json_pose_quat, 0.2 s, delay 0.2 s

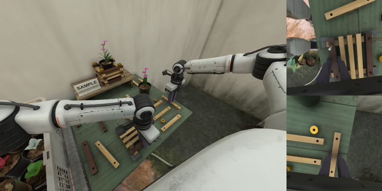R 471 -422 814, -1 0 -100, 21 -98 0, 19. L 312 -124 827, 0 0 -100, 98 22 0, 23. Base. Camera 144 -38 1305, 65 -33 -68, -45 -89 0
{"right": {"position": [0.471, -0.422, 0.814], "rotation": [0.000, -0.995, -0.103, 0.003], "gripper": 0.019}, "left": {"position": [0.312, -0.124, 0.827], "rotation": [0.002, 0.626, 0.780, -0.002], "gripper": 0.023}, "base": [0.000, 0.000, 0.000]}

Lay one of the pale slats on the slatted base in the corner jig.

{"right": {"rotation": [0.001, -0.995, -0.104, 0.003], "gripper": 0.000}, "left": {"position": [0.312, -0.124, 0.835], "rotation": [0.002, 0.626, 0.780, -0.003]}}
